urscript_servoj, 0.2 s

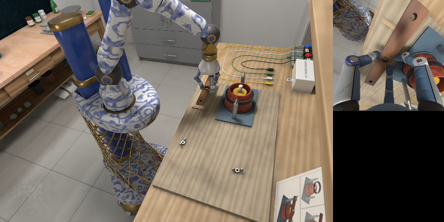R joints -43 21 1 109 0 50 23, 370 294 938, 0 0 -100, 94 34 0, 34, tips 0 -30 147, 18 14 145, -18 14 145. Torso joints 506. Base. Camera 814 -357 1572, -54 46 -70, 73 68 -12
servoj([-0.7503, 0.3688, 0.0094, 1.8943, -0.0007, 0.8804, 0.4082])
rq_move(193)
set_thumb([0.000, -0.030, 0.147])
set_index([0.018, 0.014, 0.145])
set_middle([-0.018, 0.014, 0.145])
set_torso([0.506])
set_base([0.000, 0.000, 0.0000])

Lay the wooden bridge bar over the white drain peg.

servoj([-0.7322, 0.4369, 0.0075, 1.6552, -0.0010, 1.0531, 0.3881])
rq_move(221)
set_thumb([0.000, -0.019, 0.143])
set_index([0.014, 0.009, 0.143])
set_middle([-0.015, 0.009, 0.143])
set_base([0.000, 0.000, -0.0001])
